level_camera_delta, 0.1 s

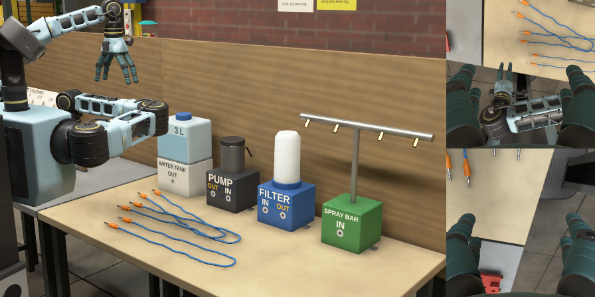R -480 554 1757, 0 100 0, -49 0 -87, 112, tips 19 -66 131, 19 66 131, -19 66 131, -19 -66 131. L -351 279 1853, 0 100 0, 86 0 -52, 112, tips 19 66 131, 19 -66 131, -19 -66 131, -19 66 131. Base. Camera 735, 0 27 96, 100 1 0

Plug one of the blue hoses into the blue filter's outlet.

R503501502500500500500t500500500i500500500m500500500r500500500 L504501503500500500500 B542482479
